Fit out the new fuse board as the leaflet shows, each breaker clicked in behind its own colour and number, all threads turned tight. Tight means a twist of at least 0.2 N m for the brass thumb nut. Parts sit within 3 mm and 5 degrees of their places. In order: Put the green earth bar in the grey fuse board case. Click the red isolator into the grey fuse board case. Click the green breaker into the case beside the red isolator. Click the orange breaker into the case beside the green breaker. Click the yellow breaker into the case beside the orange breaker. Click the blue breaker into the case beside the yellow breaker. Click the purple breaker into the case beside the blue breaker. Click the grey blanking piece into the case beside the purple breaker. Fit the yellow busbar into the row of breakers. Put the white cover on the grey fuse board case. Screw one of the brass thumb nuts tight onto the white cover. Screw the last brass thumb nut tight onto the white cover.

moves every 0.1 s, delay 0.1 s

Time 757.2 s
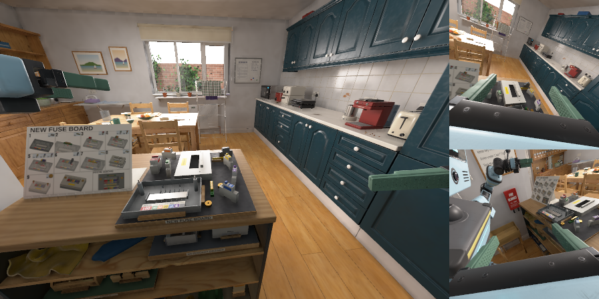C525 R545534277407528525526503596110e627584238 L426506337531515594594485471110e355532242 E510525

hold
R500497500e502496498 L500497499
R500490499e504487495 L500490499e500486494
R500482498501500500500e504478493 L500480498501500500500e501473490
R500476498e504472493 L500474497e502465488
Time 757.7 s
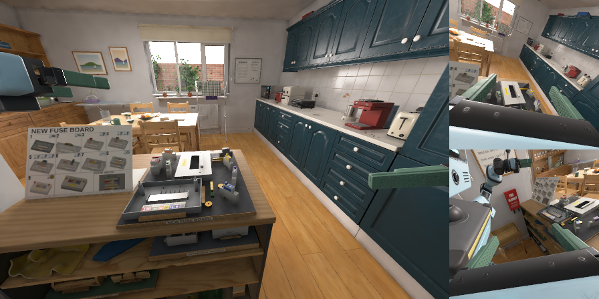C525 R545533277407528525526502596110e628584238 L427506338531515594594485471110e356532242 E510525

R500473499e503469495 L499472498e503462487
R500476500500500500500e502473495 L499476499500500500500e503465488
R500479500e501476494 L500479500e503467489
R500481500e500478493 L500481500e503468490
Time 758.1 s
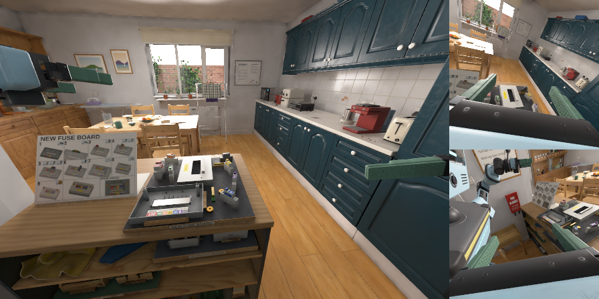C525 R546532280407528525526502596110e630580239 L427504340531514594594485471110e357525240 E510525

R500482500e500478492 L500482500e503467489
R500484500e499479491 L500483500e504465488
R500485501e499480489 L500486502e505461487
R500491503e499483487 L501493503e506462489
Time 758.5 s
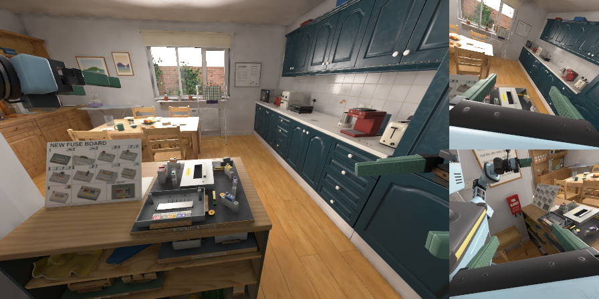C525 R547534286407528525526502597110e631582241 L428506346531514594594485471110e360521240 E510525

R501499503499500500500e500492490 L501502504499500500500e506473492
R501503502
L500502501
hold
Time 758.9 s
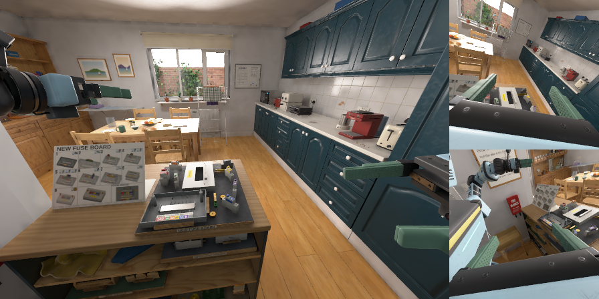C525 R547539290407528524526503597110e631583240 L429511350531515594594484471110e362515240 E510525

hold
B501501498
L500499500 B508504489
B519510474
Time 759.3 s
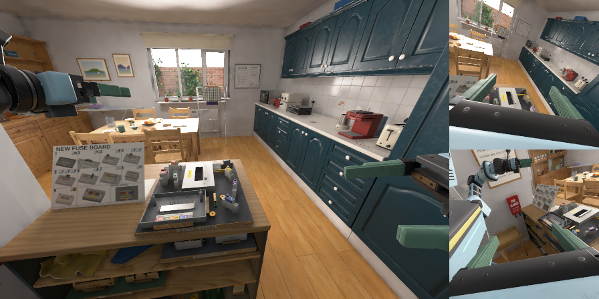C525 R547538290407528524526503597110e631583241 L429511350531514594594485471110e362515240 E510525

B532517457
R498501506 B542522445
B547524437
B548524435
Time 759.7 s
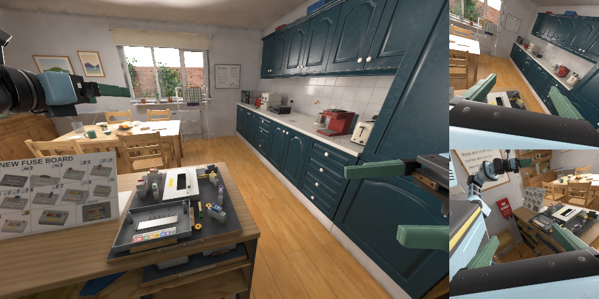C525 R547538290407528525526502596110e631583241 L429511350531514594594485471110e363515241 E510525

B545523439
B538519448
B528514462
B516508478
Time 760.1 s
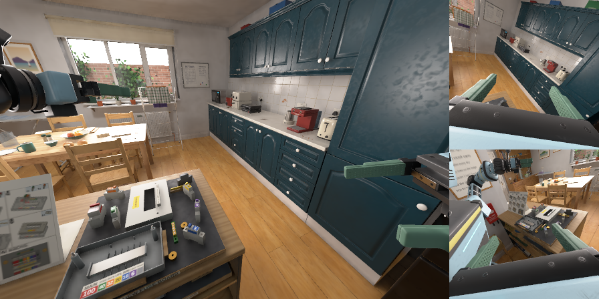C525 R547538290407528524526503596110e631582240 L429511350531515594594484471110e363515235 E510525

hold
hold
hold
hold
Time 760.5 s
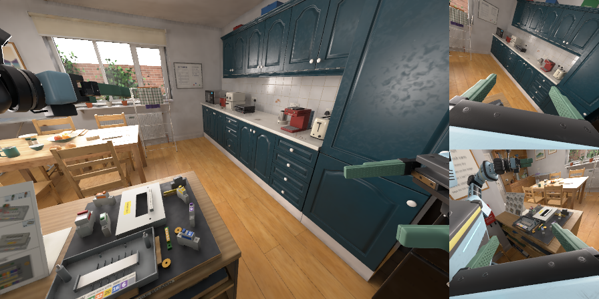C525 R547538290407528524526502597110e631583241 L429510350531514594594485471110e362515241 E510525

hold
hold
hold
hold
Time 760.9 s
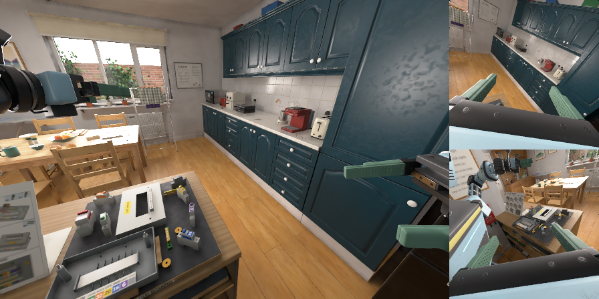C525 R547538290407528524526503597110e631582241 L429511350531515594594484471110e363515240 E510525

hold
hold
E507505
E529520
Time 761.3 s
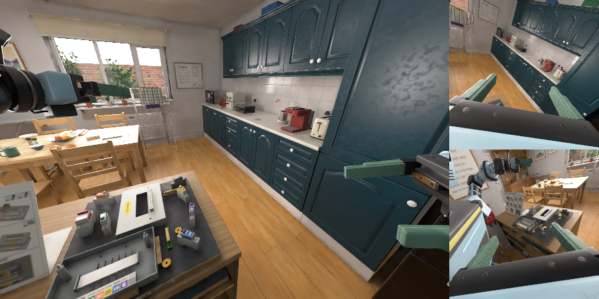C525 R547538290407528524526503597110e631582241 L429511350531515594594484471110e363515240 E510525

E558541
E582557
E586560
E567546
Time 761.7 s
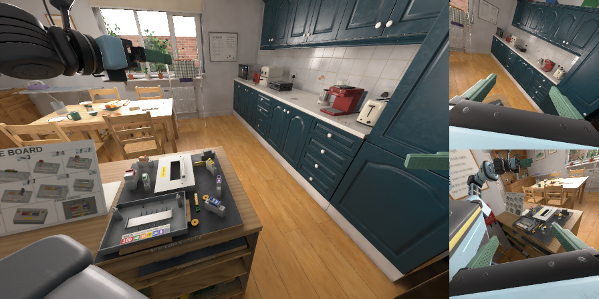C535 R561534277416528546549503587110e630579208 L461507364553515583584485449110e370511274 E524535

hold
hold
hold
hold
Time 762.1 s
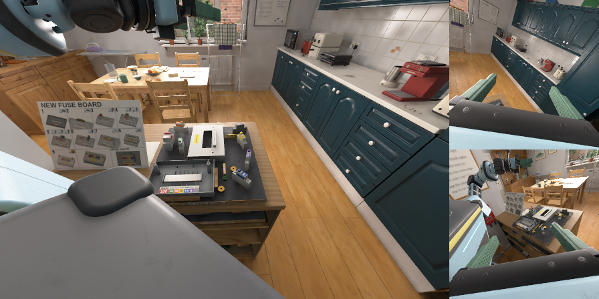C542 R569531266426528561564503577110e624576186 L486504370567514572574485434110e380508297 E535542

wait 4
L500499500500500499500
L500497500501501498500
L501495499502502497500e498503500
L501493498503502496500e498502499
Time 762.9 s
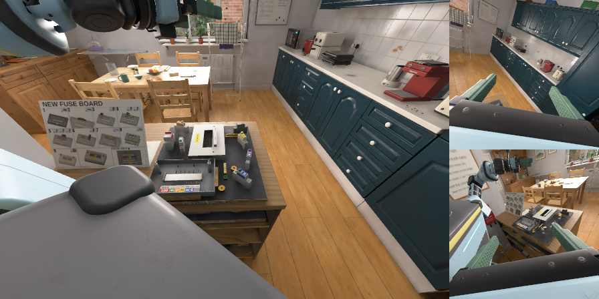C542 R569531265426528561564503577110e624576186 L487503370568513572573484434110e380509298 E535542

L501491497503503494500e497505500
L502490496503504493500e496508501
L502489495504506493500e496509501
L503488493505507492500e495510501
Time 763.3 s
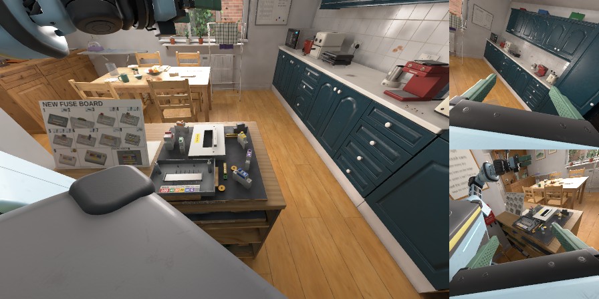C542 R569531265426528561564502577110e624576186 L487500369572506570569481430110e379511298 E535542

L503487491505508491500e495511502
L504489488504509492500e495513503
L504490485504511493500e495514503
L505493482505512493500e495515503
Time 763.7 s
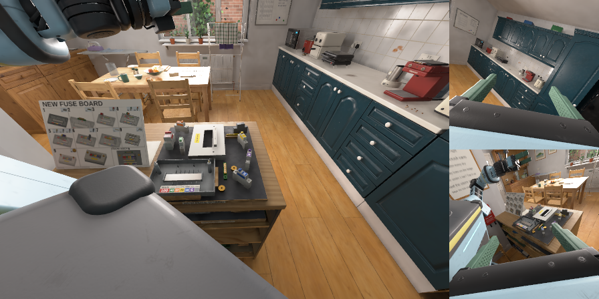C542 R569531265426528561564502577110e624576186 L488495365579492561558478422110e377516299 E535542

L506495480504513494500e496515504
L507499477503515495500e497516505
L507502475503516497500
L508508474503517500500
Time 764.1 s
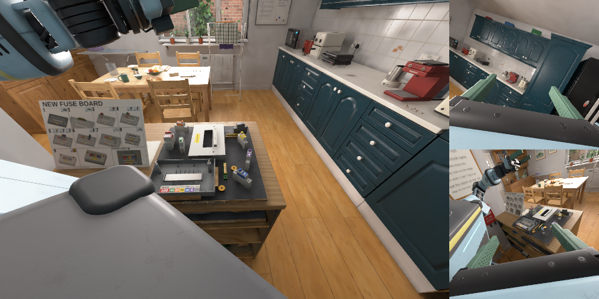C542 R569531265426528561564503577110e624576186 L491492355589479541537479410110e375522300 E535542

L508512473502517502500e499518507
L508517472502517504500e500519508
L508523472501516507500e501518508
L508528473500515510500e501518508
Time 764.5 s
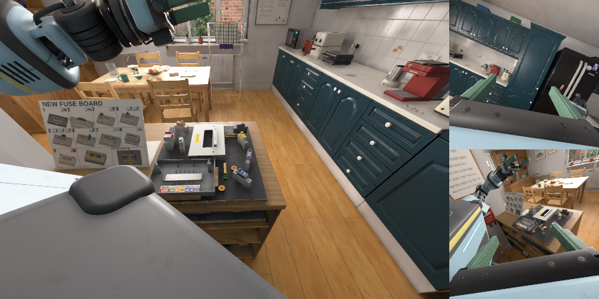C542 R569531265426528561564503577110e624576186 L494496345596480520516482403110e374530303 E535542

L507533476500514512500e503517509
L506537480500512514500e503517509
L505539483500510516500e505515510
L503542487499508518500e506515511
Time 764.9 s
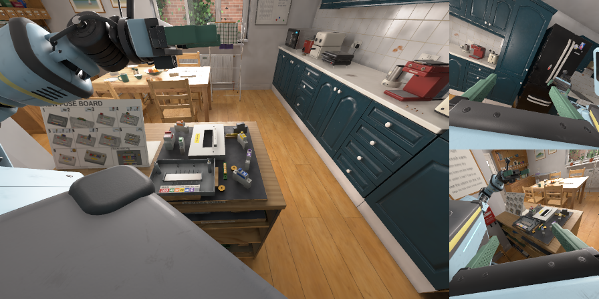C542 R569531265426528561564503577110e624576186 L497509333600495498497483401110e375538307 E535542

L502543492499505519500e506515510
L501543497500502519500
L499542501500499520500
L498540505500497519500e508512511
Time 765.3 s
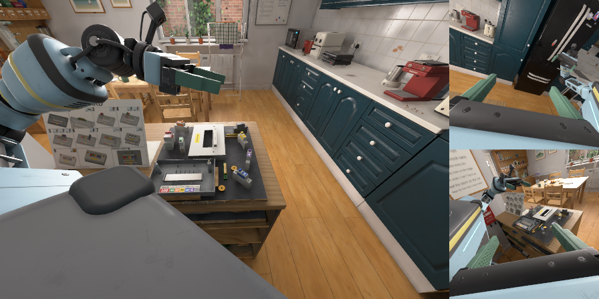C542 R569531265426528561564503577110e624576186 L499528329597522488492481402110e378544312 E535542

L497537509501494518500e508508509
L496533512501492518500e508508510
L495530514501491516500
L495525517502490514500
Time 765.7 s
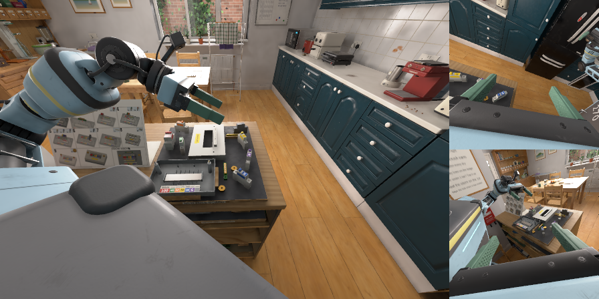C542 R569532266426528561564502577110e624576186 L498547332586551495506481402110e382549316 E535542

L495521518503489513500
L495517518503488511500
L494514517503488510500
L494511516503489508500
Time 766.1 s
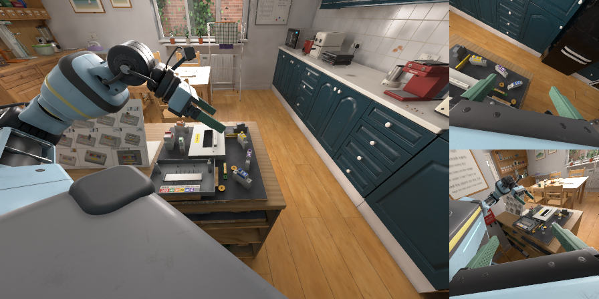C542 R569531265426528561564503577110e624576186 L495556340574567511525488404110e386552320 E535542

L495509515503489506500
L496506513503490505500
L496504511503492504500
L497503509502493503500
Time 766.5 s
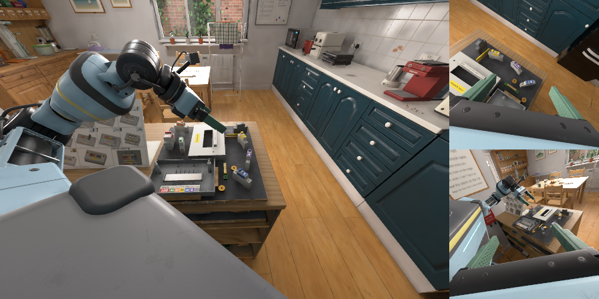C542 R569531265426528561564503577110e624576186 L493560347564573526542496409110e389554323 E535542

L498501507502495502500
L498501505501496502500
hold
L500500501
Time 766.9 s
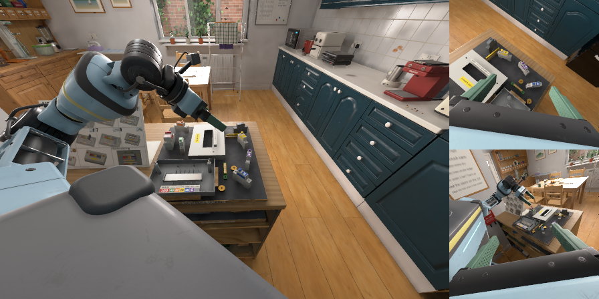C542 R569531265426528561564503577110e624576186 L492561350558574533549500413110e391554324 E535542

hold
hold
L501502500500501501460
L503511501500504504500
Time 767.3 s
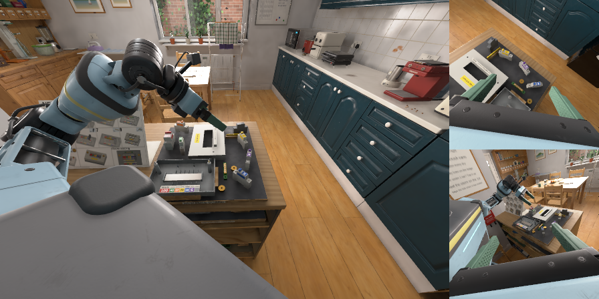C542 R569531265426528561564503577110e624576186 L492561350558575533550500413107e391555324 E535542

L506523503499508507500
L509537506498512511500
L512546507497516515500e523516513
L514552508495520516500e529518515
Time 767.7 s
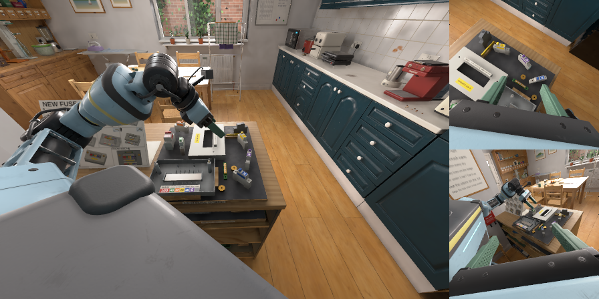C542 R569531265426528561564503577110e624576186 L495574352551582523536504407070e396558327 E535542

L515554508495521515500e532519514
L512551506495519513500
L509541504496514509500
L504531502498508505500
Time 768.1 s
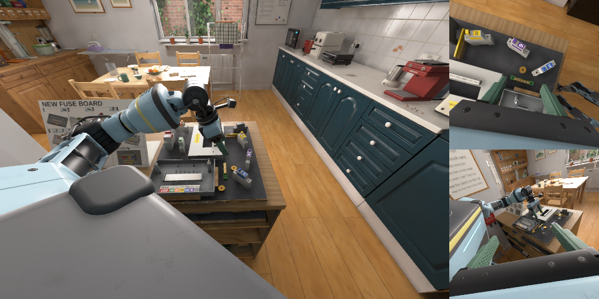C542 R569531265426528561564503577110e624576186 L501596355537593504507501400070e408566332 E535542

L501521501
L499511500
L499505500
L500501500
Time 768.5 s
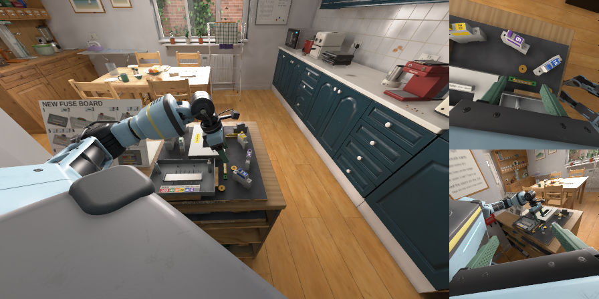C542 R569531265426528561564502577110e624576186 L502604355534594501502500400070e411570333 E535542

hold
hold
hold
L500511499
L500522497
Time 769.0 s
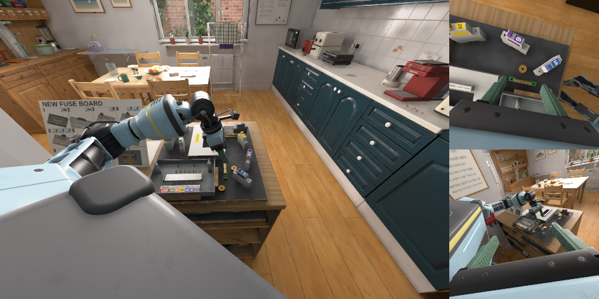C542 R569531265426528561564503577110e624576186 L502604356534594501502501400070e411570333 E535542

L500530498
L500533499
L500529500
L500522500
